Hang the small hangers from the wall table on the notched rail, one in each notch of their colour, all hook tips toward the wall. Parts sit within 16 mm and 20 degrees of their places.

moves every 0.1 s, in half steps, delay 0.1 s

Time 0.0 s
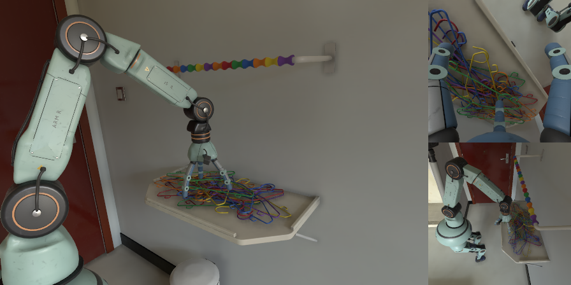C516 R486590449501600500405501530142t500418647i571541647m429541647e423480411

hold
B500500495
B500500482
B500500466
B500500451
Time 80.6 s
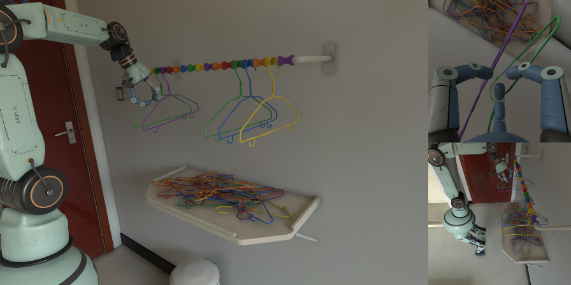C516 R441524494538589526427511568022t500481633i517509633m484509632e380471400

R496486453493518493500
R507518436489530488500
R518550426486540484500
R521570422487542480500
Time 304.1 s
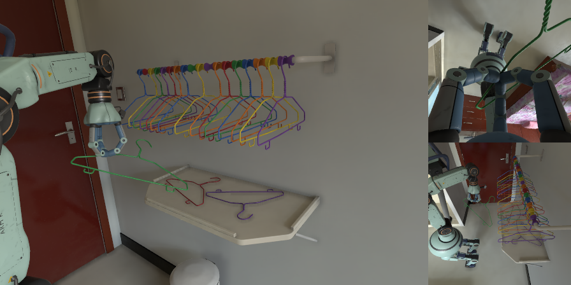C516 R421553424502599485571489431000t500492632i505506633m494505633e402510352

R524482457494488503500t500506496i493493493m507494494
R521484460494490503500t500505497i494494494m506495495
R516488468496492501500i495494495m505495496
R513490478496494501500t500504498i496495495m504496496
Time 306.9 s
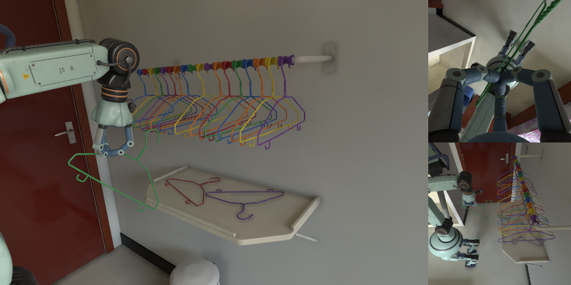C516 R427549413473596506571524433001t500491633i506506634m493505633e386510348

R496502501482492483500t500502499
R496502501478492481500
R496502503480492481500
R497502504484492484500i498496497m502498498
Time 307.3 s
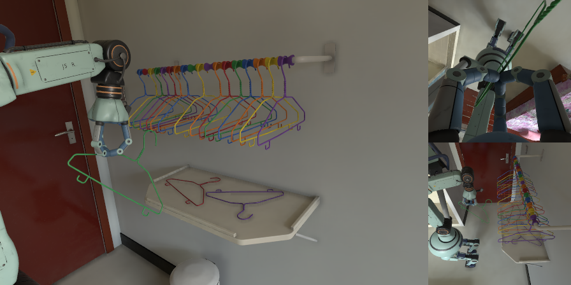C516 R426549413486599491576505435001t500491633i506506634m493505633e392510347

R498500500487494488500
R498500500491496491500
hold
hold
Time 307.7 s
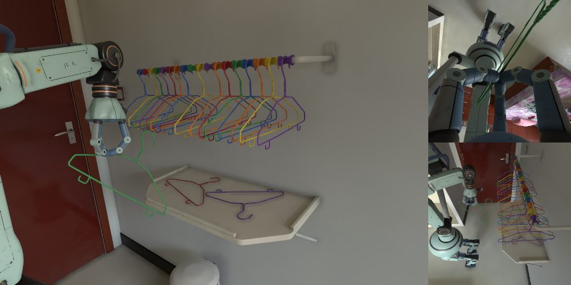C516 R426550413495598482579493439001t500491633i506505634m493505633e396510347

Rt500504498i496495496m504496497
Rt500509494i489492490m511493491
Rt500514489i482488482m517489483
Rt500517486i479486477m520487478
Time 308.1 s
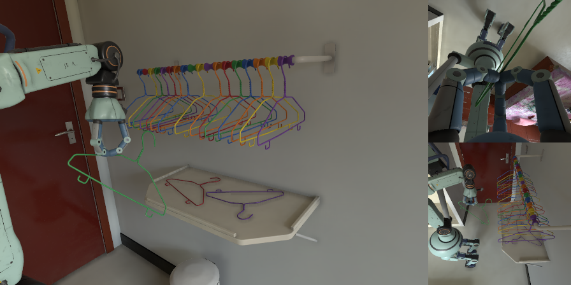C516 R426550413495598482579493439001t500491632i505506633m494505633e396510347

Rm520487479
hold
hold
R502502502504500499500
R504504503510498497500
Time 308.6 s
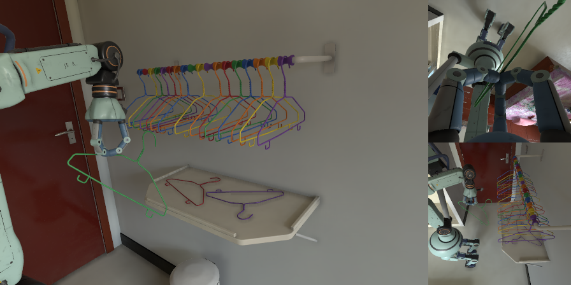C516 R426550413495598482579493439000t500492632i505506633m494505633e396510347

R503506504515498494500
R505506507519498492500
R509508509523496491500
R511508510528496490500
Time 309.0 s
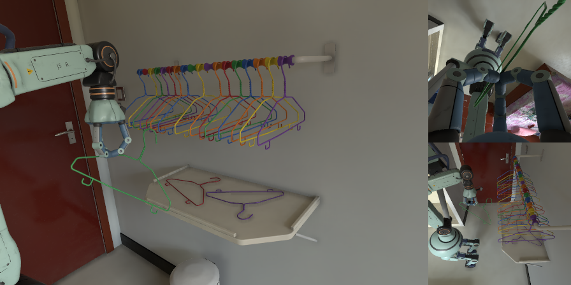C516 R427551414499600492579496439000t500492632i505506633m494505633e394510342

R511510510532496488500
R511512512534494486500
R512514514534494486500
R514514516532494488500
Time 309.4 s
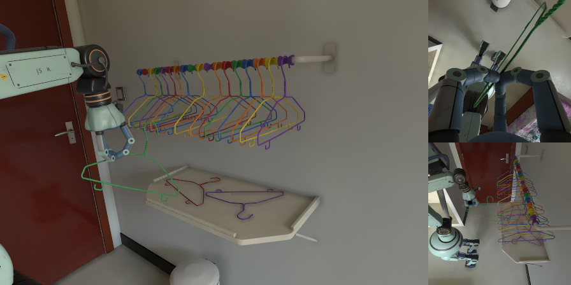C516 R430553417508599515581503442000t500492632i505506633m494505633e388512332

R516514518534494488500
R517512520534496488500
R521512523534496488500
R524510529532494486500
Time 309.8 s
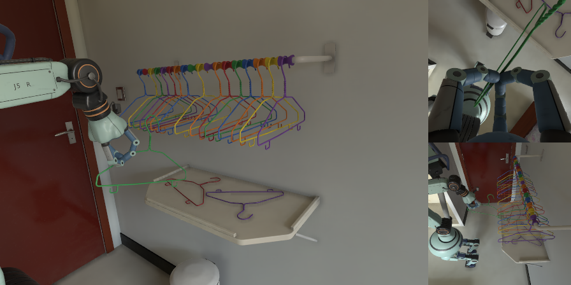C516 R434556422515591539584509447000t500492632i505506633m494505633e378514326

R533506541530496488500
R544498550528496490500
R551484559517498494500
R554468564
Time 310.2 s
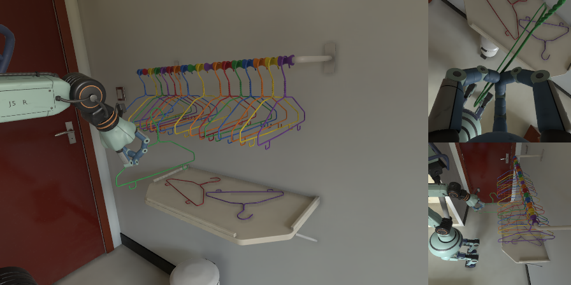C516 R441557431521578559587513452000t500492632i505506633m494505632e372514329

R552450563
R543438556
R534426547
R529420538
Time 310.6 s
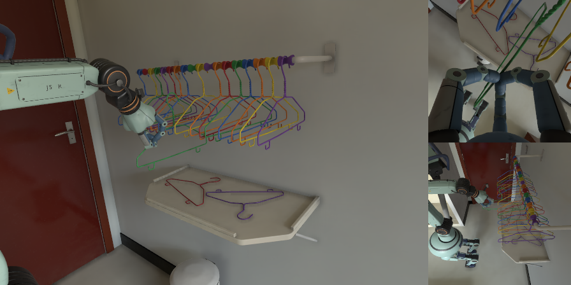C516 R452546445521577560587513453000t500492632i505506633m494505632e383511342

R528416532
R524418529
R524426529
R526436532
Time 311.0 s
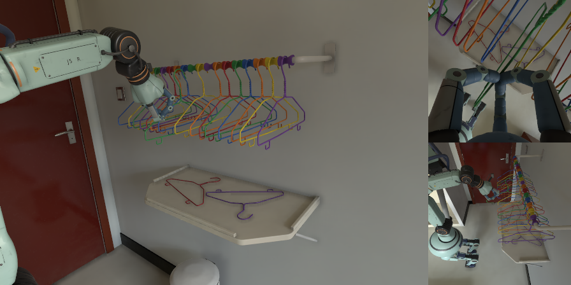C516 R458528452521577560587513453000t500492632i505506633m494505632e392510353

R529456536
R531478540
R529500538
R524520531
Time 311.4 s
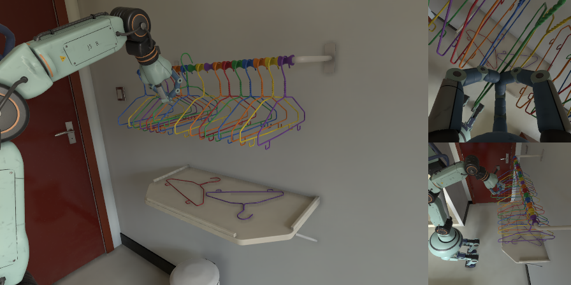C516 R464518460521577560587513453000t500492632i505506633m494505632e402511364

R517528520
R512530514
R507524509
R503520504
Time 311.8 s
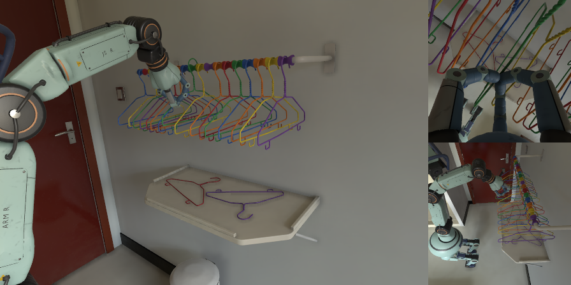C516 R469523465521577561587514453000t500492632i505506633m494505632e405512367

R502514502
R500510500
R500506500
hold
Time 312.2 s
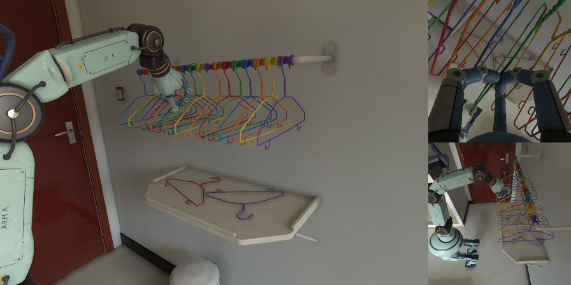C516 R469527466521577561587514453000t500492632i505506633m494505632e404512367

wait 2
Rt500514489i483487481m518488482
R502500500t500505494i493493490m508494490
Rt500494500i507501498m495501498
R502502498t500490501i512504500m490504500
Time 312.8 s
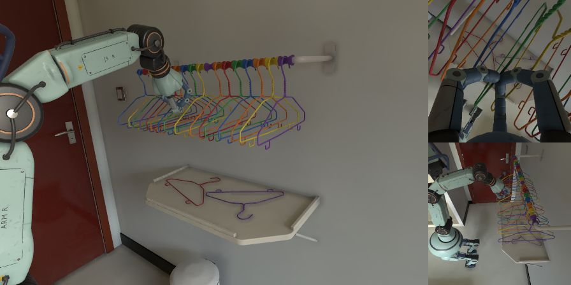C516 R469527466521577561587514453000t500491631i505506632m494505632e404512367

R502502498t500489502i513504501
Rt500493501
R502502500t500498500i503501501
R502500498t500501500
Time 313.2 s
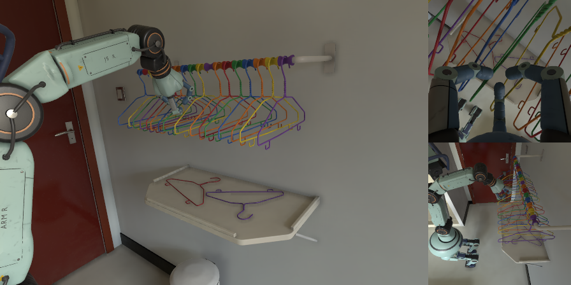C516 R470528466521576561587514453022t500480633i517509632m484509632e404512367

R497486490i499500500
R491472479498498498500
R480470467493490491500
R473478462486480484500
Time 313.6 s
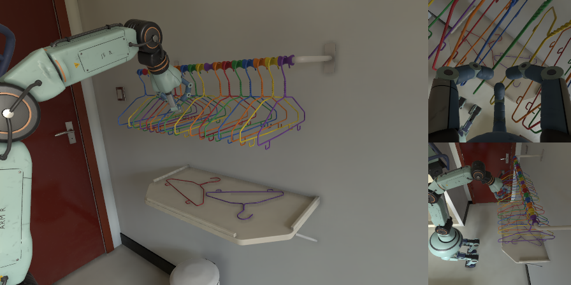C516 R469524462521577560588511454022t500481633i517509633m484509632e404512366

R467500463477468475500
R466522469470458468500
R467532473468452465500
R469536474468450467500
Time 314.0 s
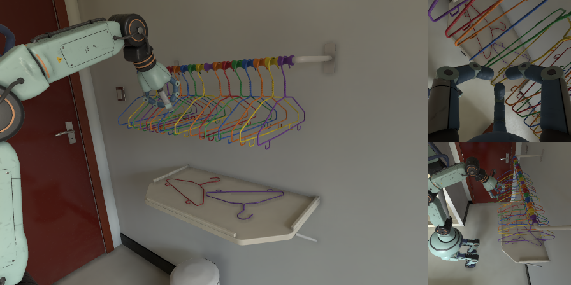C516 R462525455524582552597486479022t500481633i517509633m484509632e400511361

R469538474468450467500
R471540474468450467500
R475542474468448469500
R477546477467446471500
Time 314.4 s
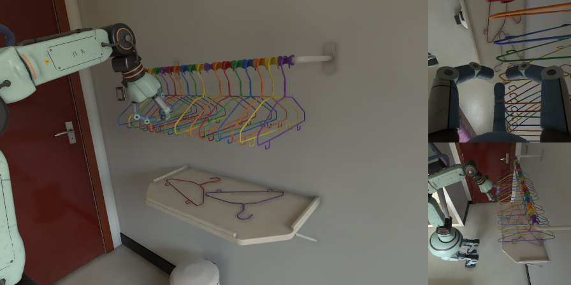C516 R455534449527587541589461522022t500481633i517509633m484509632e397510354

R478548481467448473500
R482548483467448473500
R487544488471454476500
R491538491472460480500
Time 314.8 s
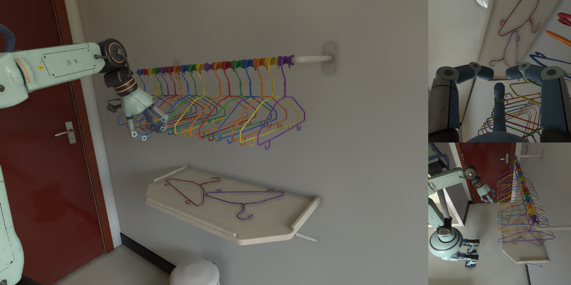C516 R451545444532590531563456564022t500481633i517509633m484509632e396510349

R495530495478470487500
R498522498485478492500
R500510498493490495500
hold
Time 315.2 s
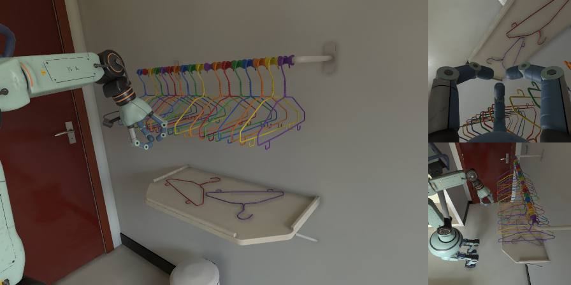C516 R450551443535590525544461581022t500481633i517509633m484509632e398510348

R500500500500500500500
hold
R500502500
R500512502e502512500
R502528502e504530501
R502542502e506544501
